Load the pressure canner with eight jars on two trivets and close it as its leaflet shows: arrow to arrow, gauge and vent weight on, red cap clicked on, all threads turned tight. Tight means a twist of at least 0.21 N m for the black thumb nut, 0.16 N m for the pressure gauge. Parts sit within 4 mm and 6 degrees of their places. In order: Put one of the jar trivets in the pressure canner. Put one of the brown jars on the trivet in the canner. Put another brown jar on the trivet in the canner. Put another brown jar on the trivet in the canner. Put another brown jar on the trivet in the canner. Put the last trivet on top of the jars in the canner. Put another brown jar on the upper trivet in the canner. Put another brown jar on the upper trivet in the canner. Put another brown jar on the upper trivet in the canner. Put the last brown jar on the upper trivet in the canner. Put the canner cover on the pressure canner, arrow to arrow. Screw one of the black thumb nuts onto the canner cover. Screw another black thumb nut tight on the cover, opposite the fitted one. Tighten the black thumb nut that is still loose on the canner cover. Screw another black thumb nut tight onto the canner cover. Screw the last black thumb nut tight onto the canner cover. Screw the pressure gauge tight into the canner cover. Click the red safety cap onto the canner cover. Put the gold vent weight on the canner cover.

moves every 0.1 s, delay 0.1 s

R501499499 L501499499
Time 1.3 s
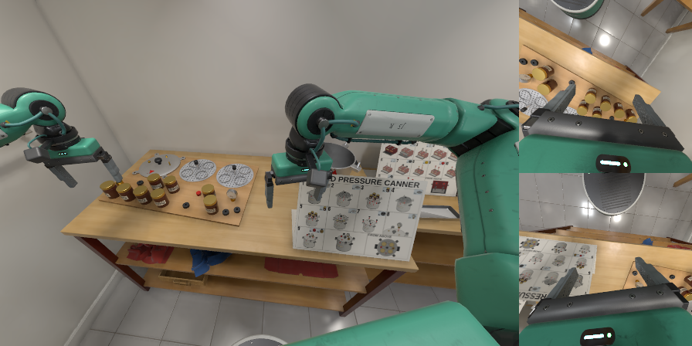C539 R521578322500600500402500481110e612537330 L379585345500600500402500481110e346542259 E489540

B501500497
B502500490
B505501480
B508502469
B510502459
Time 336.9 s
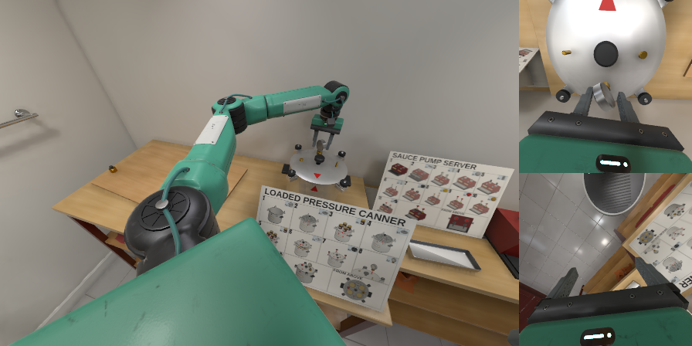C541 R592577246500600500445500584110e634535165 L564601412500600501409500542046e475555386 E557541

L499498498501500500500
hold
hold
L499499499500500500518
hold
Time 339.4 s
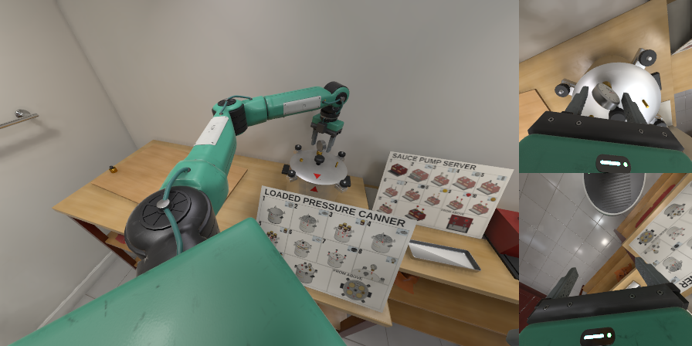C541 R592577246500600500445500584110e634535165 L564601412500600501583501445064e475556386 E557541

Re500501501 L500498499500476500482e503497500
L500499499500489500500
hold
hold
L499498499501503500500
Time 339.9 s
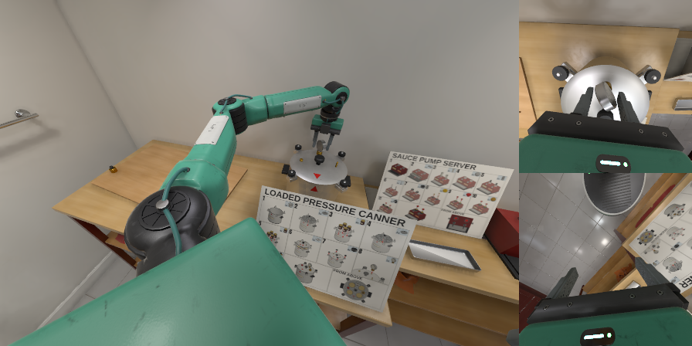C541 R592577246500600500445500584110e634535165 L564601412500600501590501457046e475555386 E557541

L499499499500515500500
L499499499500529500500
L499499498500541500500
L499499498500549500500
L499499498500553501500
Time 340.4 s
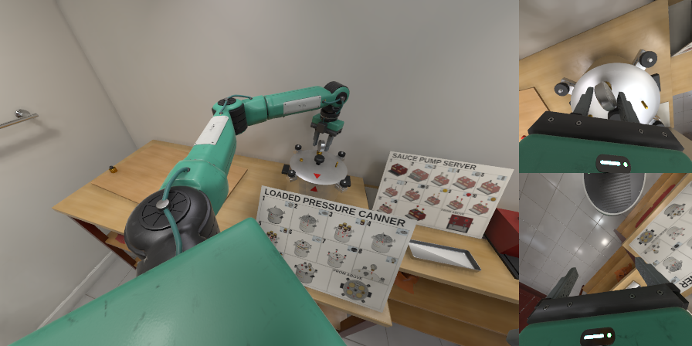C541 R592577246500600500445500584110e634535165 L564601412500600501553501415046e475556386 E557541

L499498499500554501500
L499498499500554500500
Re500501501 L499499499500554500500e502497500
L499499499500554500500
L500499499500553500500
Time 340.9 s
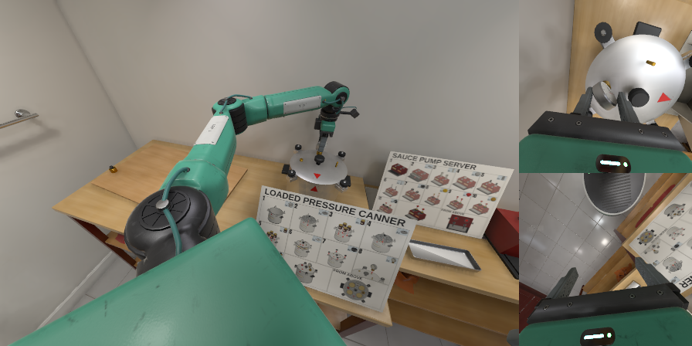C541 R592577246500600500445500584110e634535164 L564601412500600501450501413046e475555386 E557541

L500499498500553500500
L500499498500554500500
L499499498500554501500
L499499498500554501500
L499499498500554500500
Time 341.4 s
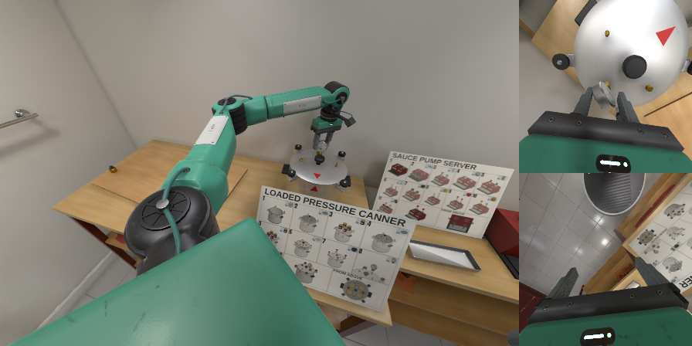C541 R592577246500600500445500584110e633535164 L564601412499600501401500484046e475556386 E557541

L500499498500551500500e504498500
L500498499500539500500
L499498498500523500500
L499499498500511500500
hold
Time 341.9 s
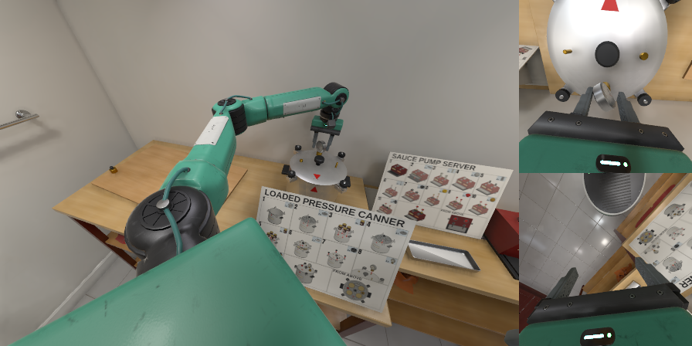C541 R592578246500600500445500584110e634536165 L564602412500600501409500542046e475556386 E557541

L499499499
hold
L499499499500500500518
hold
hold
hold
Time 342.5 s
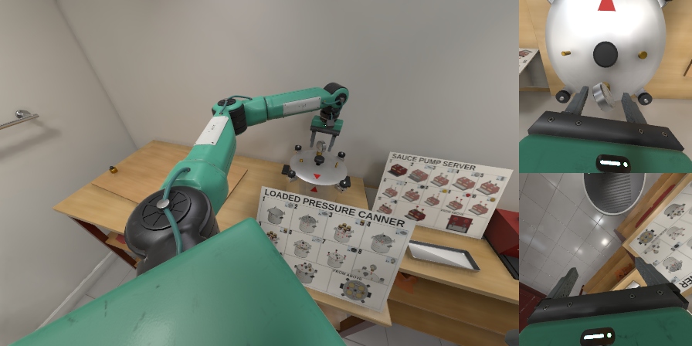C541 R592578246500600500445500584110e634536164 L564602412500600501410500543064e475556386 E557541

L500498499501497500500
L500498499501485500500
L499498498500472500500
L499499498500459500500
L499499499500451500500
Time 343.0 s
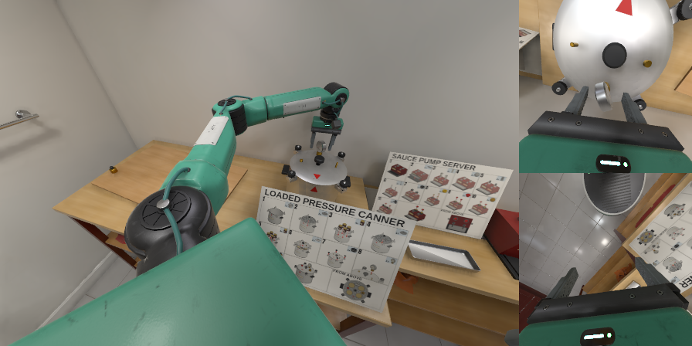C541 R592578246500600500445500584110e634536165 L564602412499600501400499507064e475556386 E557541

Re500502501 L500499499500447499500e503498500
L500499499500446499500
L499498498500446500500
L499498498500446500500
L500499499501447499500
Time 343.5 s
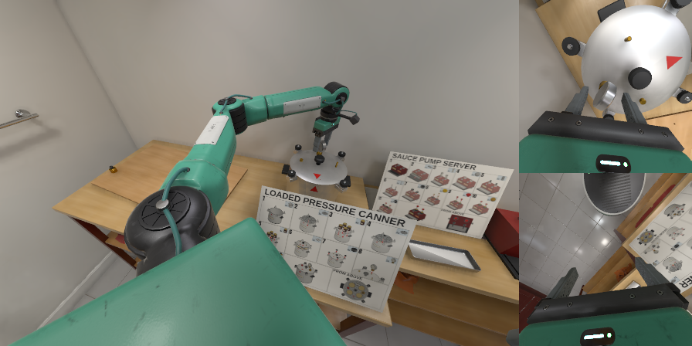C541 R592577246500600500445500584110e634535165 L564601412499600501447500415064e475556386 E557541

L500499499501446499500
L499498499500446500500
L499498498500447500500
Re500501501 L500499498500446499500e503498500
L500499499500446499500
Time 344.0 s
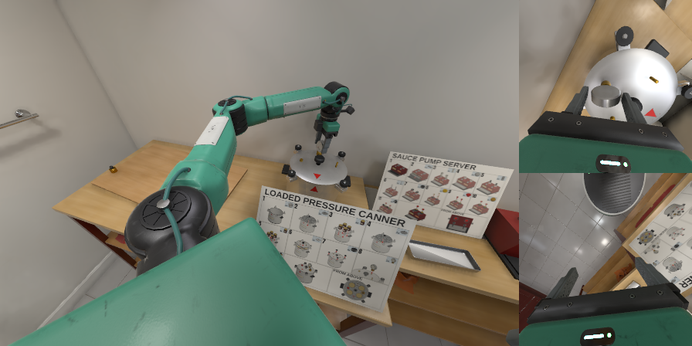C541 R592577246500600500445500584110e634535165 L564601412500600501542501409064e475556386 E557541

L499498499500446500500
L499499499500449500500
L500499499501462500500
L500499499501477500482
L500498498500489500500
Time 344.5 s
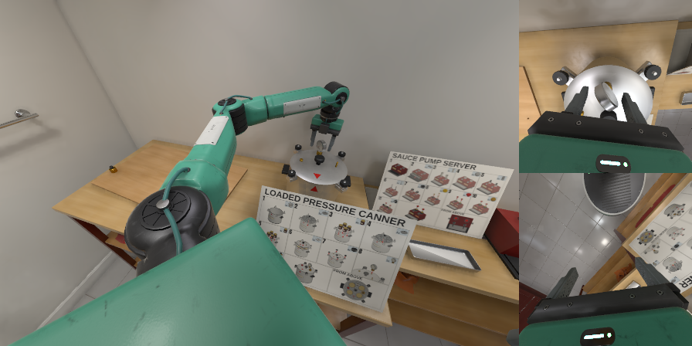C541 R592577246500600500445500584110e634535165 L564601412499600501590501456046e475556386 E557541

hold
hold
L499499499500503500500
L499499499500515500500
L499499498500529500500
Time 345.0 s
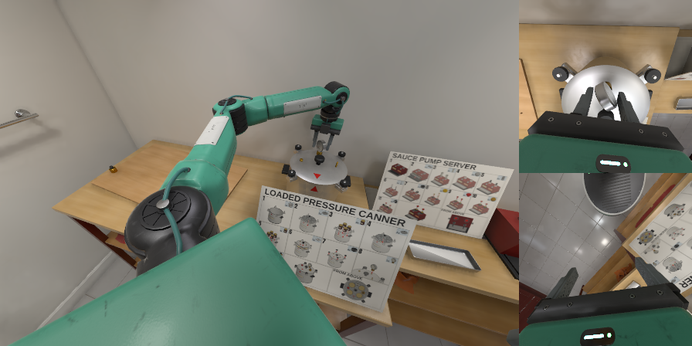C541 R592577246500600500445500584110e633535164 L564601412499600501586501450046e475556386 E557541

L499499498500542500500
Re500501501 L499499499500549500500e502498500
L499499499500553500500
L499499499500554500500
L499499499500554500500
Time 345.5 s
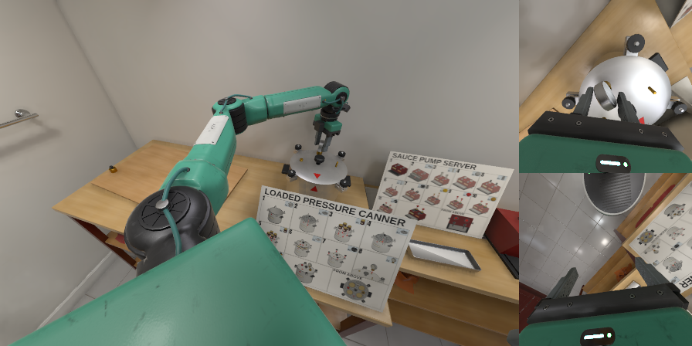C541 R592577246500600500445500584110e633535165 L564601412500600501507501400046e475556386 E557541

L499499499501553500500
L499499499501554500500
L499499499500554501500
L500499498500554501500e503497499
L500499498500553500500
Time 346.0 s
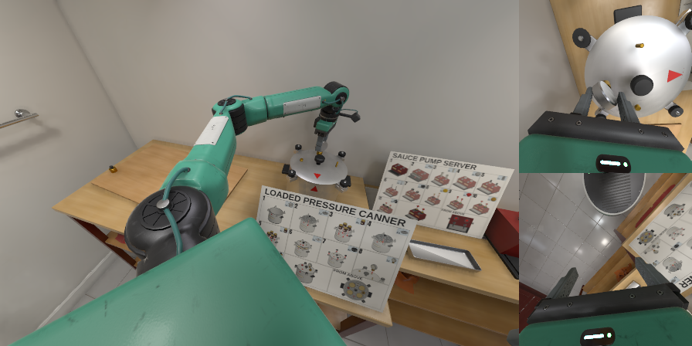C541 R592577246500600500445500584110e634535164 L564601412500600501427501432046e475555385 E557541

L500498498500554500500
L499498498500554501500
L499498498500554501500
L499499498500552501500
L500499498500538500500
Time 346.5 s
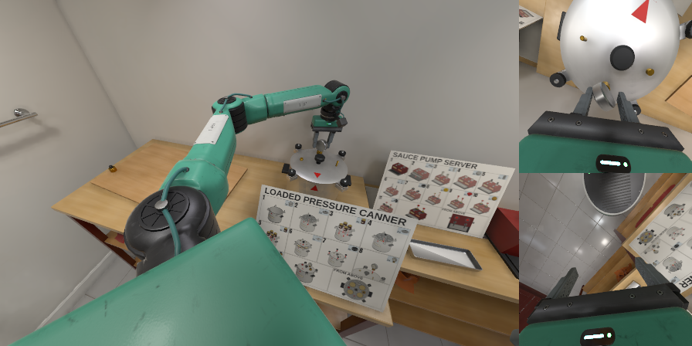C541 R592576246500600500445500584110e633534164 L564600412499600501403499522046e475555386 E557541

L500499498500523500500
L499499499500511500500
L499499499500504500520
hold
hold
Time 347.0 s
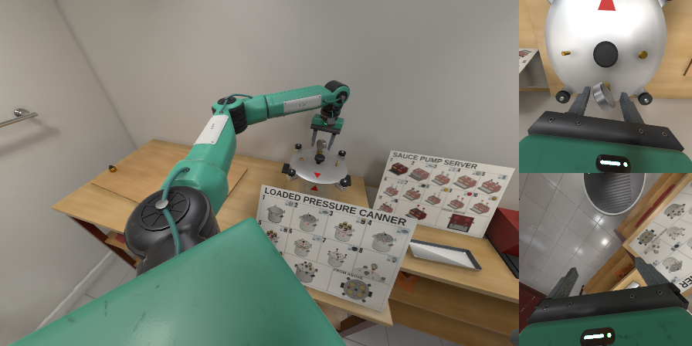C541 R592576246500600500445500584110e633534165 L564600412500600501410499543066e475555386 E557541

hold
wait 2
L500498499500485500500
L500498499500470500500
L500499498500458500500
L500499498501452500500
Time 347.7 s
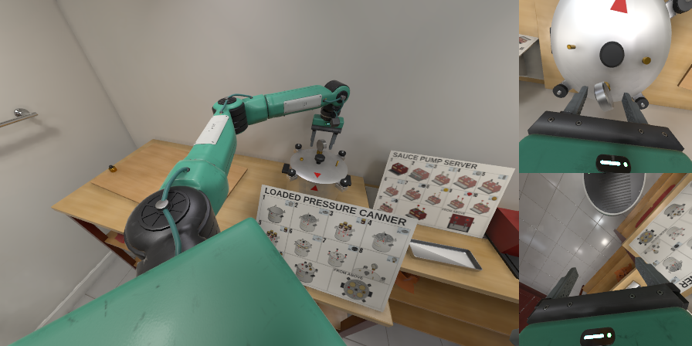C541 R592576246500600500445500584110e633534165 L564600412499600501401499516066e476555386 E557541

L500499499501448500500
L500498499500447499500
L500498498500447499500
L499498498500447499500e503497500
L500499499500448500500
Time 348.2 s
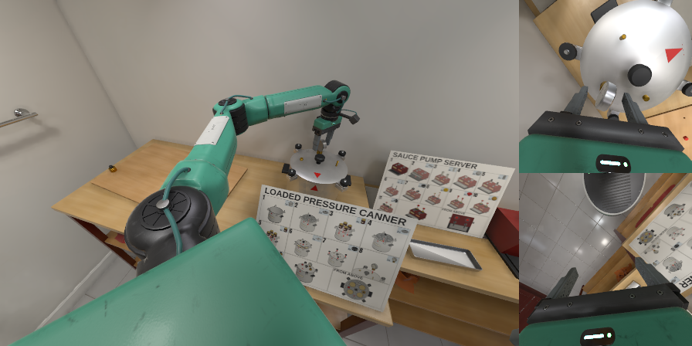C541 R592576246500600500445500584110e633534164 L565600412499600501430500428066e476555386 E557541

L500498499500448500500
L500499499501448500500
L500499499501450499500
L500499498500462499500
L500499498500476500479
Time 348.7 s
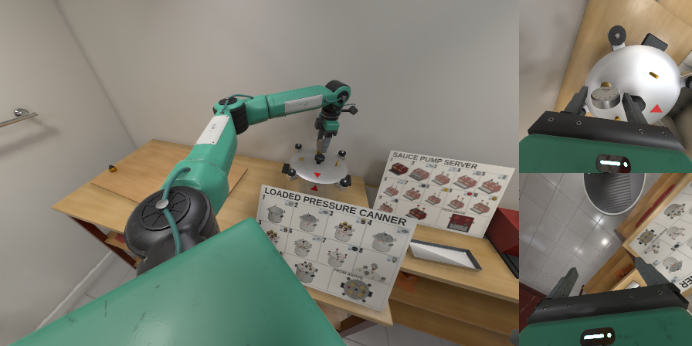C541 R592576246500600500445500584110e633534165 L565600412500600501515501401066e476556386 E557541

L500499499500489500500
hold
hold
L499498499500503500500
L499498498500515500500
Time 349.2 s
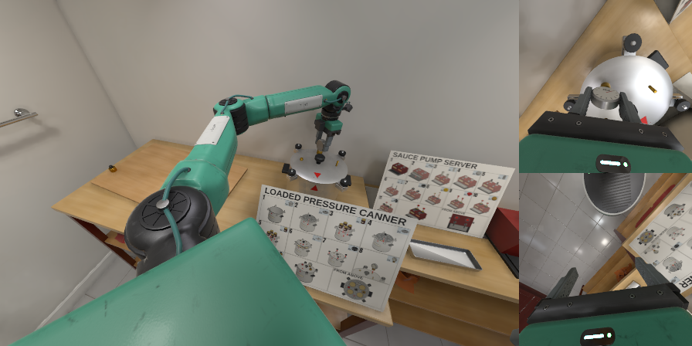C541 R592576246500600500445500584110e633534165 L565600412499600501528501404051e476556386 E557541

L499498498500529500500
L499499499500541500500
L499499499500548500500
L499499499500552500500e504498500
L499499499500552501500
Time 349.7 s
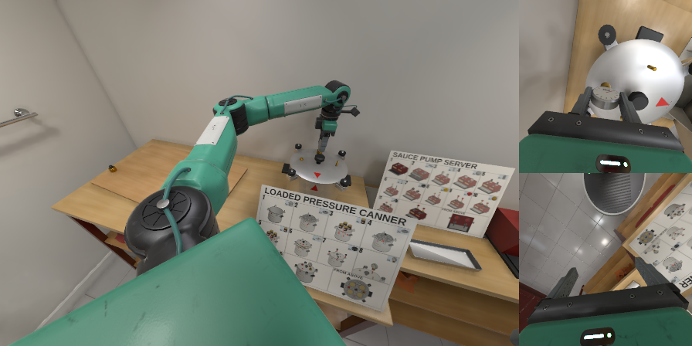C541 R592576246500600500445500584110e633535165 L565601412500600501456501410051e476556386 E557541

L499499499500553501500
L500499499500553501500
L500499499500553501500
L500499500500553501500
L500499500500553501500
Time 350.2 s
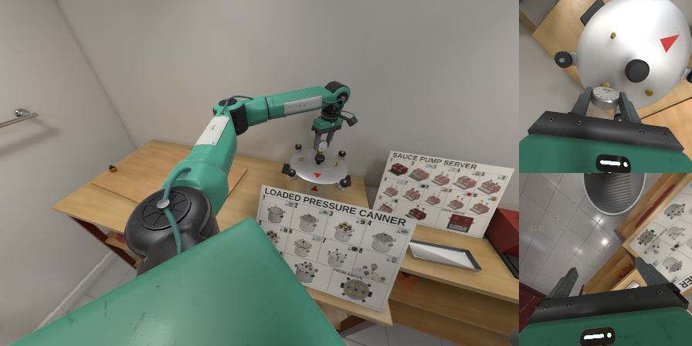C541 R592576246500600500445500584110e634535165 L565601412500600501401500485051e476556386 E557541

L500499500500551501500e503497499
L500499500500538501500
L500499500501524501500
L500499499501513500500
hold
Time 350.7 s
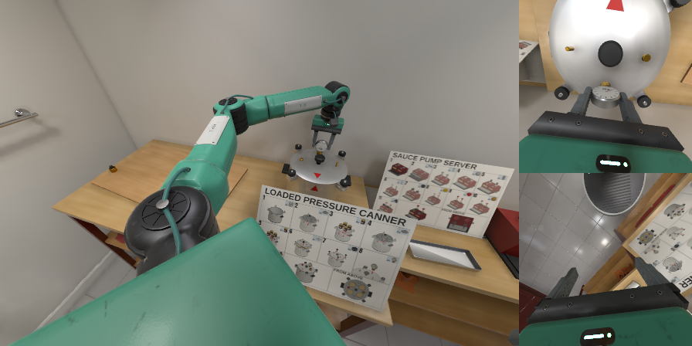C541 R592576246500600500445500584110e633535165 L565601413499600501408499539052e476556386 E557541

L500499498500504500500
hold
hold
L500499498500503500514
hold
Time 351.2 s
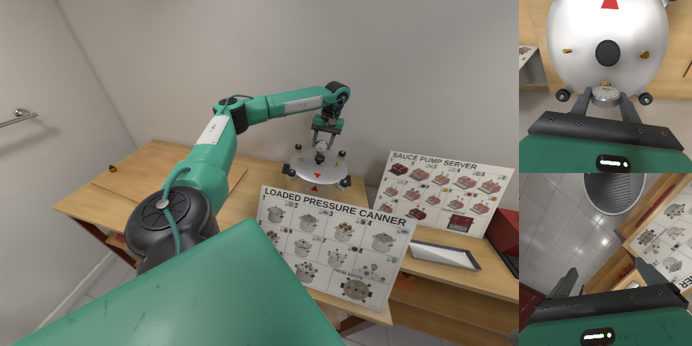C541 R592576246500600500445500584110e634535165 L565601413500600501409499541053e476556386 E557541

hold
hold
L499497499
L499492499
L498485499
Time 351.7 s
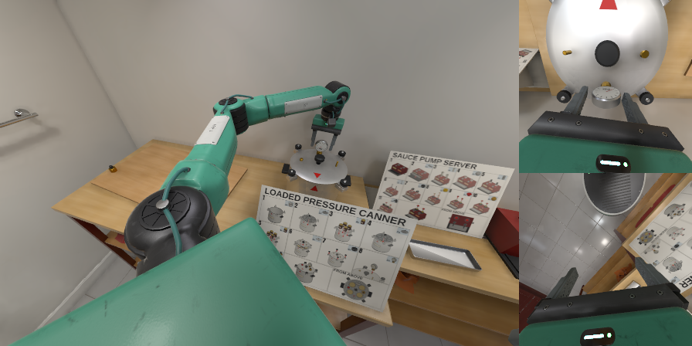C541 R592576246500600500445500584110e633535164 L565600412500600501410499543066e476555385 E557541

L492474498
L482465497500499500478
L467468497500495500500
L453478496500492500500
L445489496500491500500
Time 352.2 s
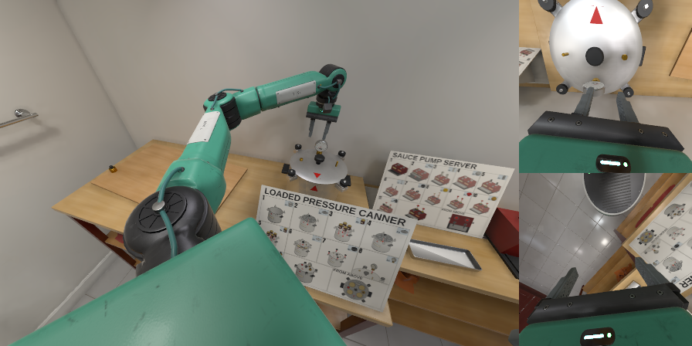C541 R591576246500600500445500584110e633535165 L552586411500600501407499538044e465552386 E557541

L442495496500490500500
L442501495500490501500
L442504495499490501500
L443508495499490500500
L444512495499490500500
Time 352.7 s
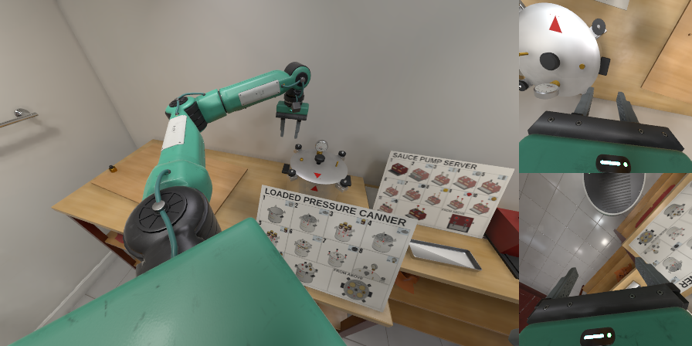C541 R592576246500600500445500584110e634535165 L522587409500600501402500520044e437555380 E557541

L445516495500490500500
L446519495500490501500
L447521495500490501500
L449522495499490500500e459505475
Re500502502 L449523496499490500500e461507472
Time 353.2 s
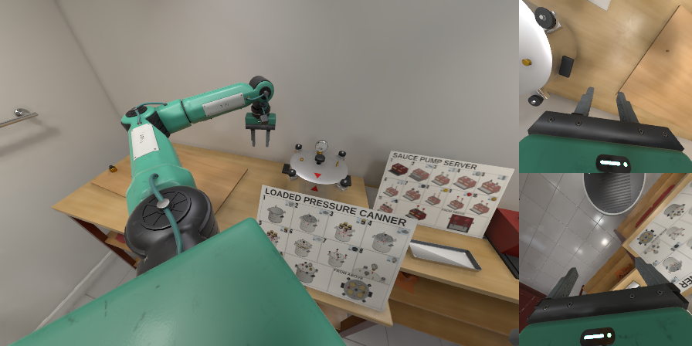C541 R592576246500600500445500584110e634534165 L491599407500600500400500500044e411556367 E557541

L449523496500491500500
L449523496500491500500
L447524495500490500500
L448523495500490500500e471502466
L449523495500490500500e473503467
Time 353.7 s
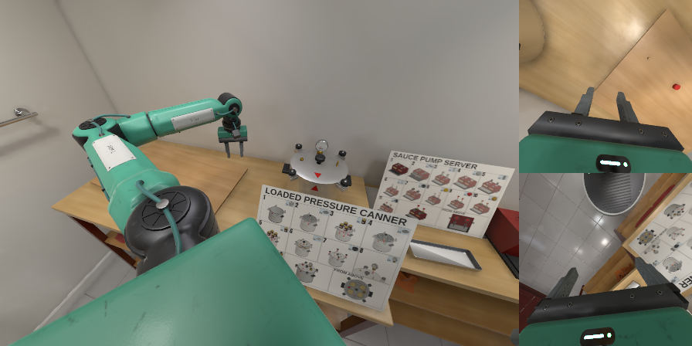C541 R592576246500600500445500584110e634535165 L467611406500600500401500484044e393559350 E557541

L449523496500490500500e476501468
L449524496500490500500e478500467
L448524496500490500500e480501468
L449523496500490500500e483502470
L449523496500490501500e485500472
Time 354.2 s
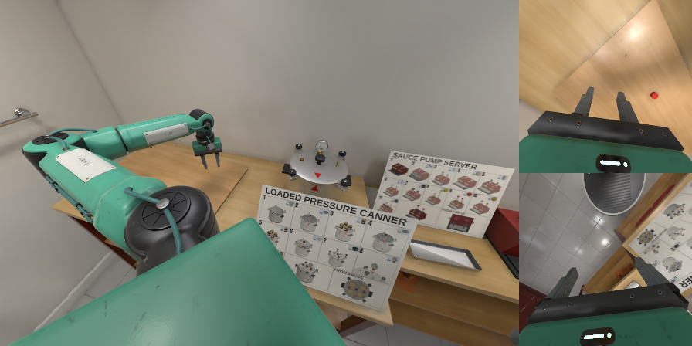C541 R592576246500600500445500584110e634535165 L440625404500600500406500467044e381559332 E557541

L449523496501490500500e488501474
L448523496501491500500e489502475
L448523496500491500500e491503478
L448523496500490500500e493505481
L449523496500490500500e494507482
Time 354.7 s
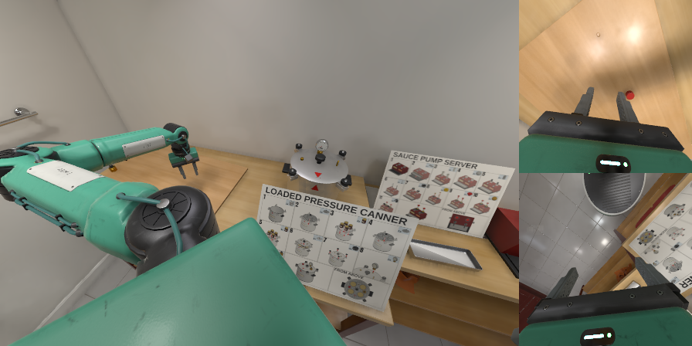C541 R592576247500600500445500584110e634535165 L410639402500600500414500449044e376561319 E557541

L453522496500491500500e496508487
L461519496500492501500e497505490
L475515498501494501500e499506496
L488512498
L496507499500499500500
